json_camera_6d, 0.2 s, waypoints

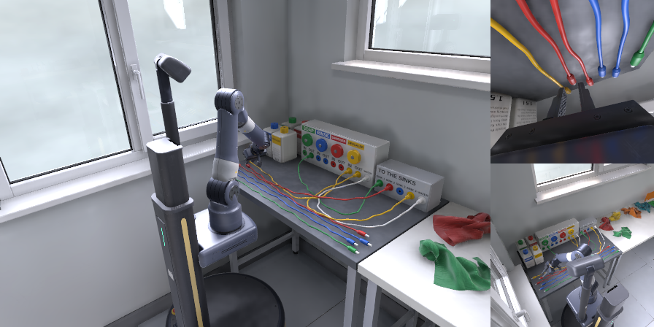R 25 -14 1845, -25 43 87, -89 24 -38, 25. Base. Camera 812, -6 -90 -42
{"arm": {"position": [0.025, -0.014, 1.845], "rotation": [0.370, 0.872, -0.320, -0.894, 0.241, -0.378], "gripper": 0.025}, "base": [0.000, 0.000, 0.000]}

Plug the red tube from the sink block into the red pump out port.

{"arm": {"position": [0.018, -0.004, 1.863], "rotation": [0.365, 0.874, -0.322, -0.895, 0.234, -0.381], "gripper": 0.023}, "base": [0.000, 0.000, 0.000]}
